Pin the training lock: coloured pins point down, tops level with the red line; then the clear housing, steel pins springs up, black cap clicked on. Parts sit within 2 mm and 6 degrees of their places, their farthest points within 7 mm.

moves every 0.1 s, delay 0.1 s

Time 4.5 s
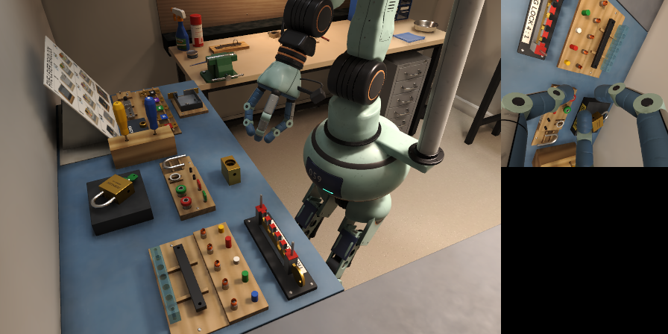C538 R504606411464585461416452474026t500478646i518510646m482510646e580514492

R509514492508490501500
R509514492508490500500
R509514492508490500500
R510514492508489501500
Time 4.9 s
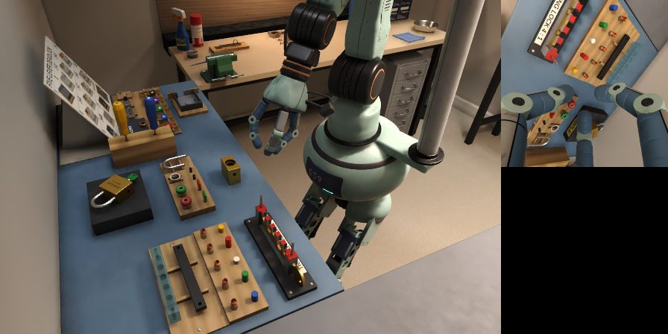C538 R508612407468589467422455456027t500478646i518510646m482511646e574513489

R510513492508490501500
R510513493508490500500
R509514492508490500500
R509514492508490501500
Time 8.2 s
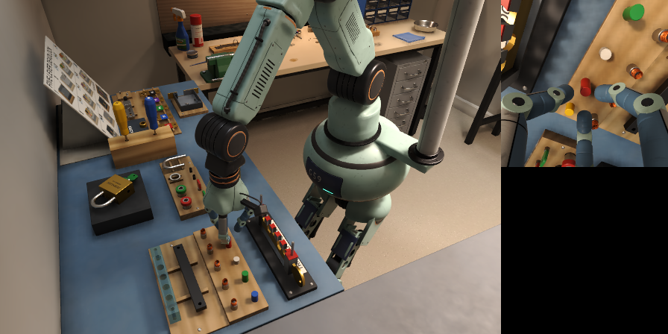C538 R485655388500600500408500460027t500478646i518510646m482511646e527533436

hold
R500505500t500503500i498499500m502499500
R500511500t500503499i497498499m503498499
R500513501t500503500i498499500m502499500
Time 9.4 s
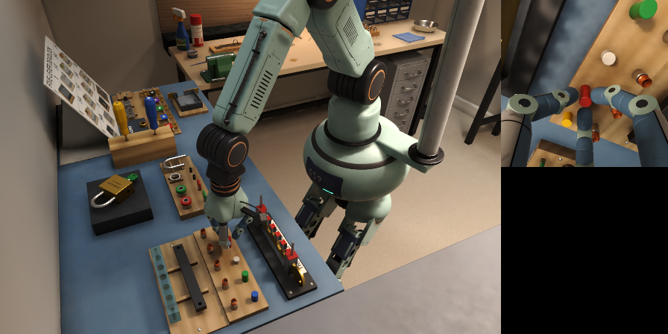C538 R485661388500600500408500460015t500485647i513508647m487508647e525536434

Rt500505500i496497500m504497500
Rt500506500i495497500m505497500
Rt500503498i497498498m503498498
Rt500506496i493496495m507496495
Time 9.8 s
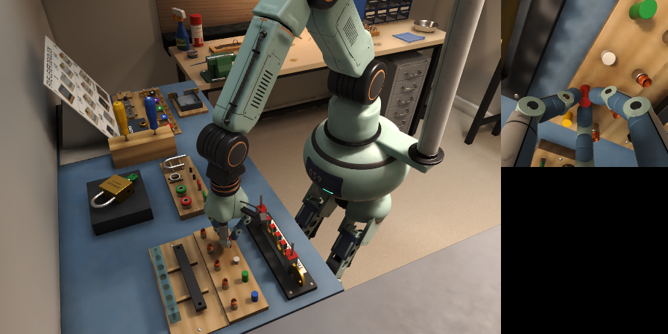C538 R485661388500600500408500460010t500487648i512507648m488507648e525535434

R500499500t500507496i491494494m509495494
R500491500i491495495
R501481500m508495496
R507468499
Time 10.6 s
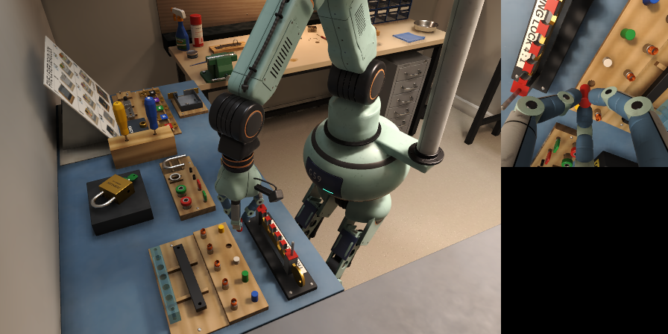C538 R497643387499600500408499460009t500488647i511507646m489507646e537525442

R549497491
R538500493
R526500496
R512500498
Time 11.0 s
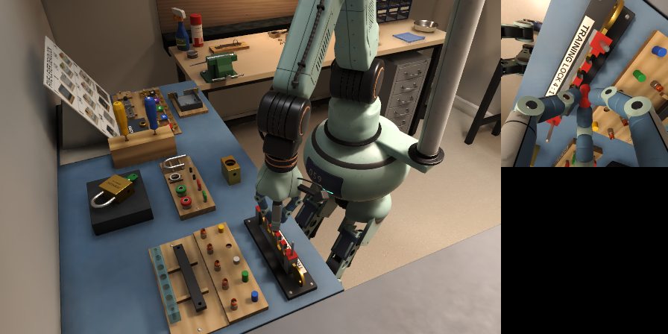C538 R513642384499600500408499460009t500488647i511507646m489507646e543523443

hold
hold
R500500500500500499500
hold
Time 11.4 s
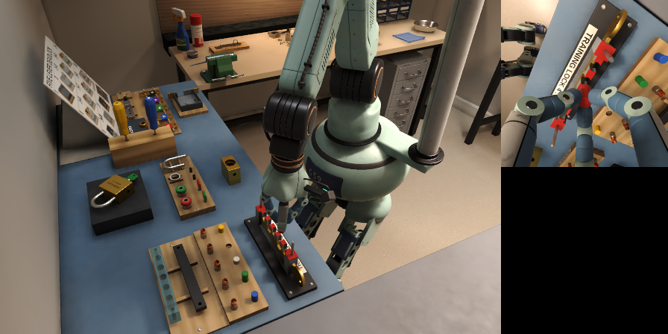C538 R515642384500600500408500460009t500488647i511507646m489507646e544522443

hold
R499506499
R499512499
R499513500
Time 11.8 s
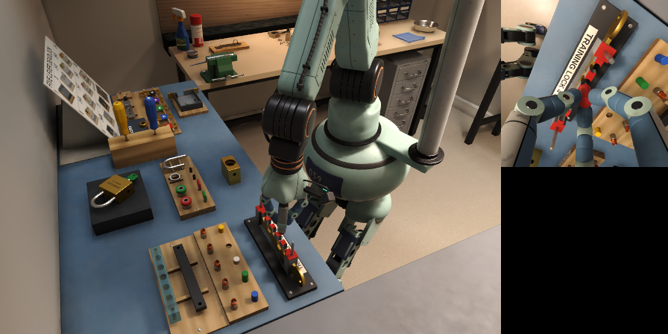C538 R515644383500600500408500460009t500488647i511507646m489507646e543523442

R499511500
R500511500
R500511500
R500511500
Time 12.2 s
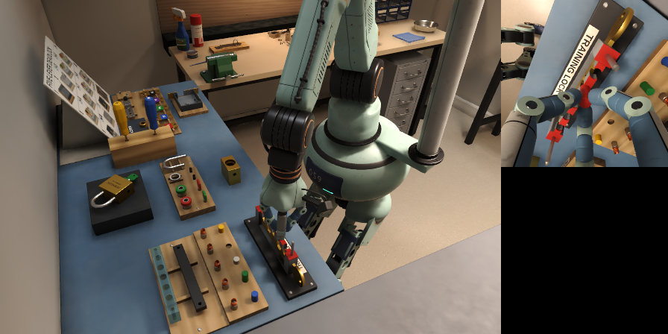C538 R515649383500600500408500460009t500488647i511507646m489507646e542525439

R500510500t500505498i494495497m506497497
R500506500t500502499i498498499m502499499
Rt500499500i501501500m499501500
R500500500t500497500i503502500m497501500
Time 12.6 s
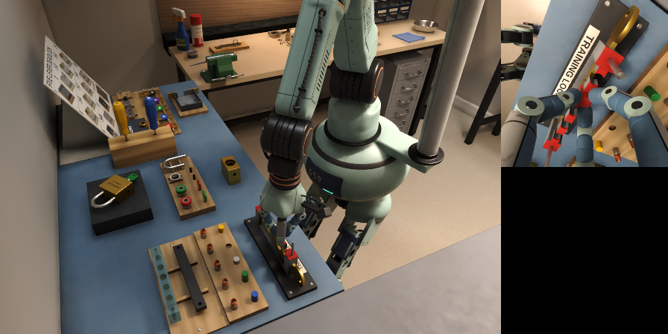C538 R515652383500600500408500460010t500487647i512507647m489507647e541526438

Rt500495500i504503500m496502500
Rt500495500i504502500m496502500
Ri502501500
hold
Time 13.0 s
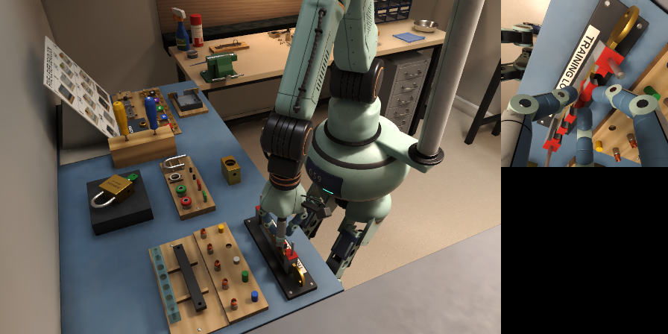C538 R515652383500600500408500460020t500482647i516510647m485509647e541526438

hold
hold
R500491500t500497500i503501500m497501500
R498482499
R491475492m498501500
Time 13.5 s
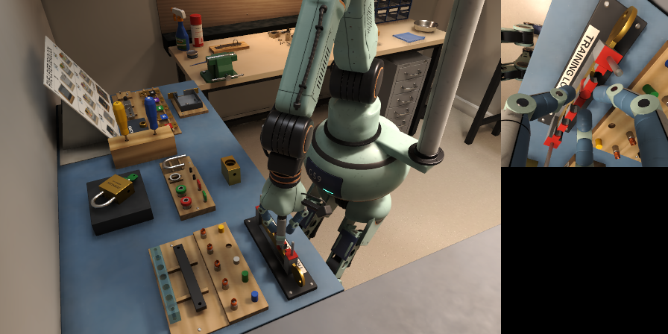C538 R515649383500600500408500460024t500480647i517510647m482510647e541526439

R482475484
R472489474
R466507469
R468524471
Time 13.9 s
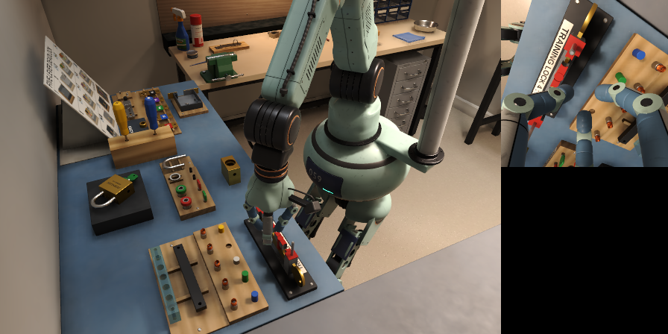C538 R504643373501600500408501460027t500478647i519511647m481511647e537529435

R474533477
R483531484
R491522491
R496512496499500501500
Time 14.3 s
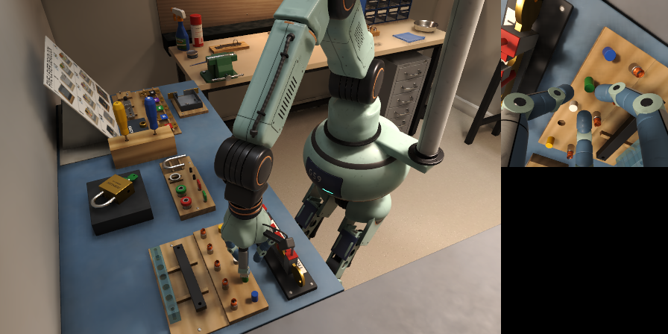C538 R496655366501600501408501460027t500478647i519511647m481511647e531538426

hold
hold
hold
R500506500t500503499i497498499m503499499
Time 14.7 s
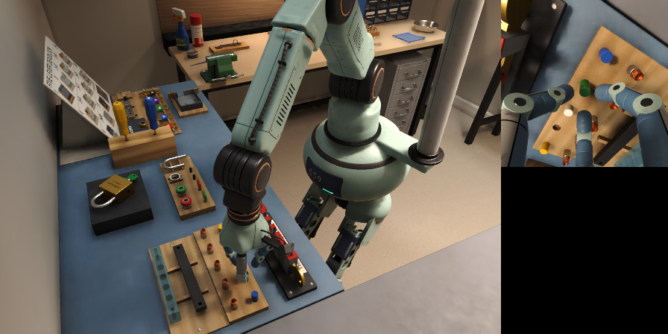C538 R495656365500600500408500460027t500478647i519511647m481511647e530540425

R500511501t500507497i493496497m507496497
R500513501t500502499i498499499m502499499
R500512501t500504499i495498498m505497498
R500507500t500499501i500500501m499500501
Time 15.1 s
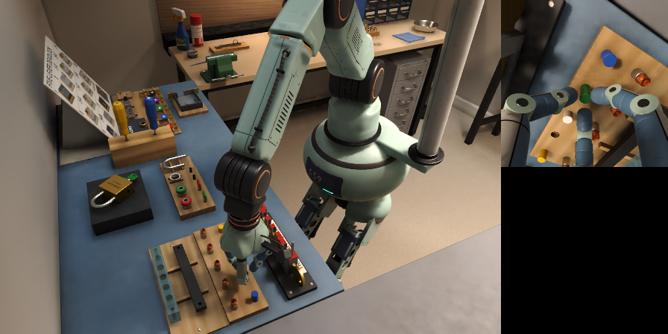C538 R495661366500600500408500460018t500483645i514508645m486508645e529542423

Rt500503499i496498499m504498499
Rt500498501i503501502m498501502
Rt500503501i498499501m502499501
hold
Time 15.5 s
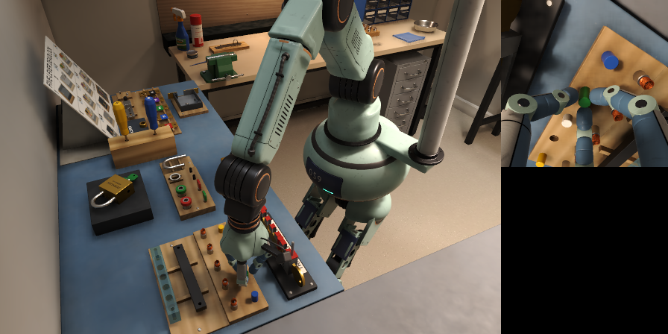C538 R495662366500600500408500460016t500483646i514508646m486508646e529542423

Rt500504500i496498500m503498500
Rt500505500i496498500m504498500
Rt500501500i499500500m501500500
Rt500503498i495497497m504497497
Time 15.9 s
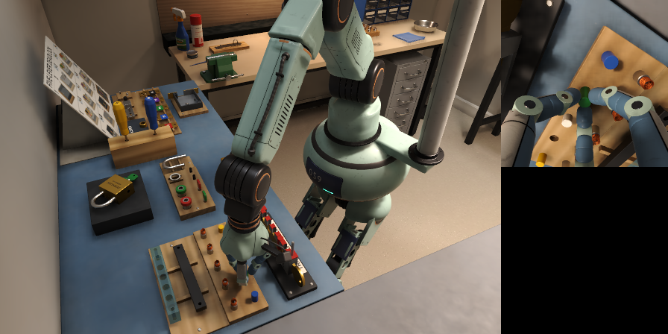C538 R495662366500600500408500460011t500487647i512507647m488507647e529542423

Rt500506497i492495495m508495495
hold
R500497500t500506497
R500490500
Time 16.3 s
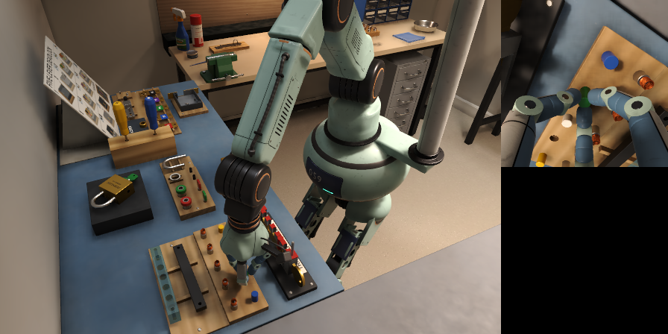C538 R495661366500600500408500460009t500487646i511507646m489506646e529542423

R501479502
R502466504
R506462512
R511465523
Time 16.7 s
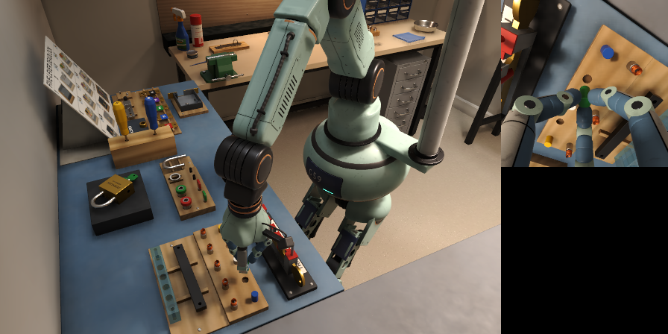C538 R496651367500600500408500460009t500487646i511507646m489506646e531538427

R516474533
R519487539
R520496541
R519499540
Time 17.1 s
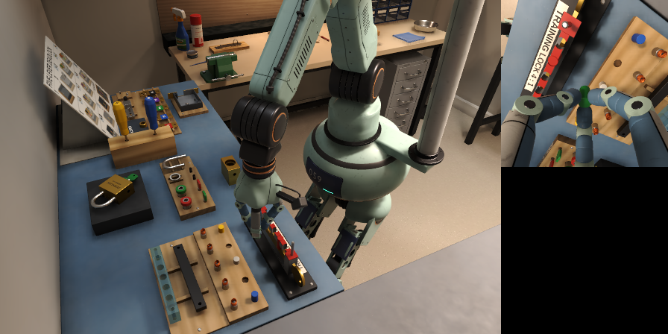C538 R503642382500600499408499460009t500487646i511507646m489506646e538526439

R516500534
R512500524
R507500513
R502500505
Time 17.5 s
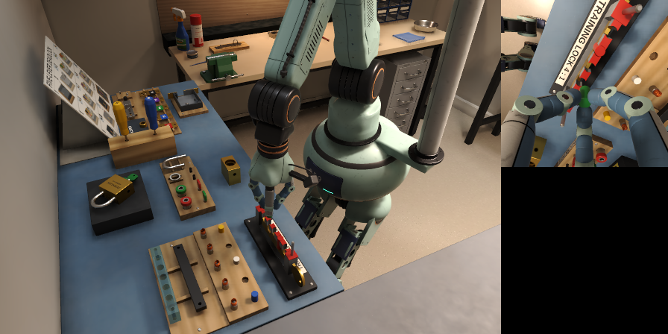C538 R509642395500600499408500460009t500487646i511507646m489506646e544520450

R500500501
hold
hold
R500506500
R500512500
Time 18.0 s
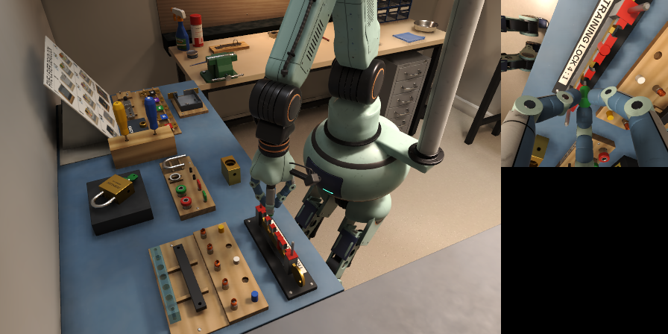C538 R509642395500600500408500460009t500487646i511507646m489506646e544520450

R500514499
R500512499
R500511500
R500510500
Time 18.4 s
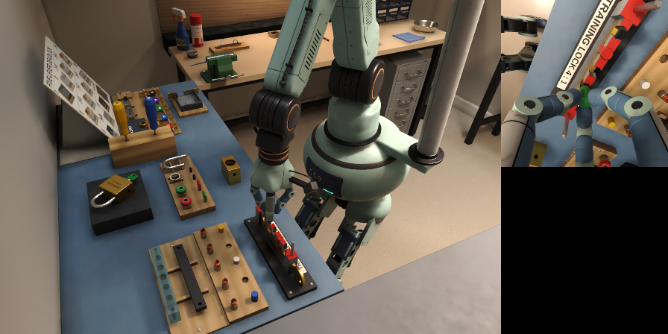C538 R510648395500600500408500460009t500487646i511507646m489506646e542522446

R500510500
R500509500t500504498i495497497m505497497
R500505500t500501499i498499499m502499499
R500502500t500499500i501501500m499501500
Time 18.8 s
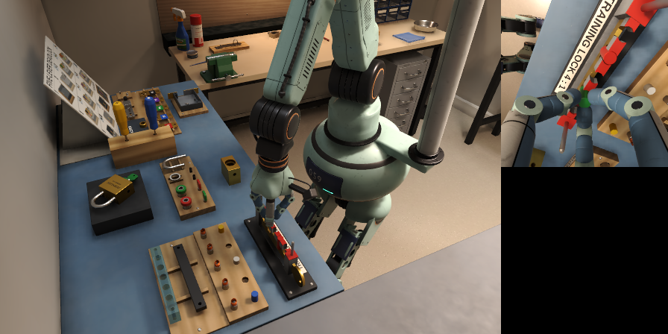C538 R510651395500600500408500460010t500487646i511507646m489506646e540523444

Rt500497500i503502500m497502500
Rt500497500i503502500m497502500
hold
Rt500498500i502501500
